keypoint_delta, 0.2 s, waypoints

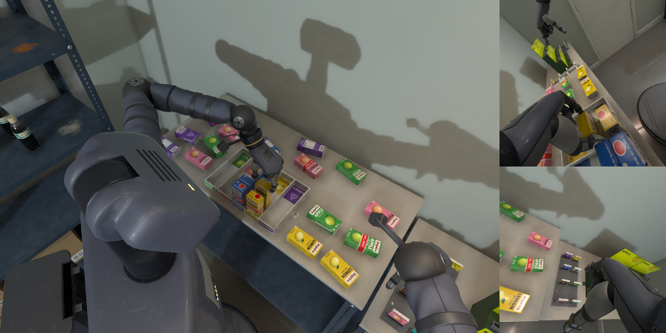R 352 670 257, 0 100 0, 87 0 49, 72, tips 15 -12 123, 16 105 124, 6 44 74, -10 40 66, -21 39 60. L 40 755 559, -3 100 -4, -76 0 64, 27, tips 15 -17 124, 15 -74 126, 6 -44 65, -10 -41 58, -21 -41 52. Camera 877, -1 77 64, 100 1 0

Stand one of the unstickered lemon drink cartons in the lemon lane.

R500500500503500502495499497t500500500i500500500m500500501r499500500l501499500 L491514491508500485485501505t500494499i500507499m500500500r500500500l501500500
